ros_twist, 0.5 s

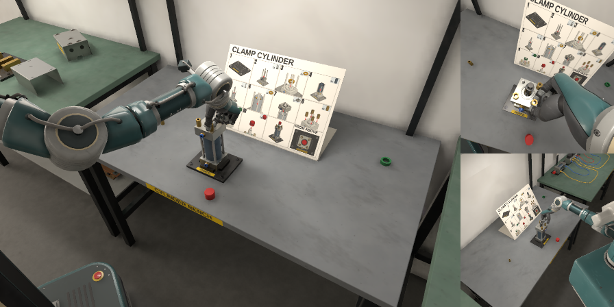R 660 -95 191, -31 20 -93, 88 42 -21, 4, tips 15 32 125, 16 58 126, 6 43 74, -10 41 66, -21 39 60. Base. Camera 382 -809 771, 31 67 -67, 89 -46 -6

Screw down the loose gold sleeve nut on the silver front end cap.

twist: {linear: {x: 0.000, y: 0.000, z: 0.000}, angular: {x: 0.00, y: 0.00, z: 0.00}}
gripper: {position: 0.000}
thumb: {thumb_x: 0.007, thumb_y: 0.071, thumb_z: -0.034}
index: {index_x: 0.011, index_y: -0.059, index_z: -0.035}
middle: {middle_x: 0.000, middle_y: 0.000, middle_z: -0.010}
ring: {ring_x: 0.000, ring_y: 0.000, ring_z: -0.009}
little: {little_x: -0.001, little_y: 0.000, little_z: -0.007}
cmd_vel: {linear: {x: 0.000, y: 0.000}, angular: {z: 0.000}}
